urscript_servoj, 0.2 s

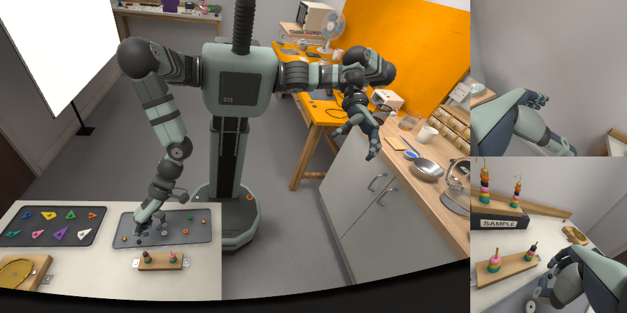R joints 122 12 21 109 47 20 64, 537 -257 67, 27 16 -95, 49 -87 -1, 12, tips 15 22 90, 15 57 92, 6 37 62, -8 34 55. L joints 135 80 85 144 76 19 43, 456 261 351, 60 -61 -51, -68 -73 8, 81, tips 13 10 103, 18 -89 104, 3 -89 105, -11 -90 102. Torso joints 774. Base. Camera 861 -95 682, -72 11 -68, 7 99 9
servoj([2.1227, 0.2041, 0.3598, 1.8999, 0.8134, 0.3489, 1.1116]) # right
rq_move(219) # right
set_thumb([0.015, 0.022, 0.090]) # right
set_index([0.015, 0.057, 0.092]) # right
set_middle([0.006, 0.037, 0.062]) # right
set_ring([-0.008, 0.034, 0.055]) # right
servoj([2.3553, 1.4040, 1.4839, 2.5067, 1.3264, 0.3252, 0.7461]) # left
rq_move(0) # left
set_thumb([0.013, 0.010, 0.103]) # left
set_index([0.018, -0.089, 0.104]) # left
set_middle([0.003, -0.089, 0.105]) # left
set_ring([-0.011, -0.090, 0.102]) # left
set_torso([0.774])
set_base([0.000, 0.000, 0.0000])

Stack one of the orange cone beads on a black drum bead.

servoj([2.0869, 0.1864, 0.3514, 2.0818, 0.8440, 0.5207, 1.2365]) # right
set_index([0.015, 0.057, 0.091]) # right
set_middle([0.006, 0.037, 0.063]) # right
servoj([2.3539, 1.4031, 1.4830, 2.5048, 1.3252, 0.3263, 0.7447]) # left
